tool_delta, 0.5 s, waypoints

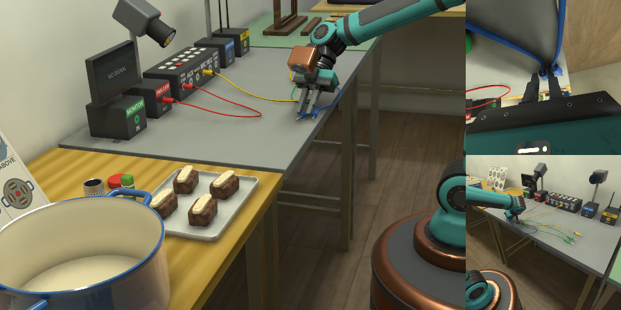R 163 563 1523, -38 71 -60, 85 1 -53, 18. Camera 1439, -2 41 91, 100 6 0

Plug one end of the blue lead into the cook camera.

R500500500500500500482
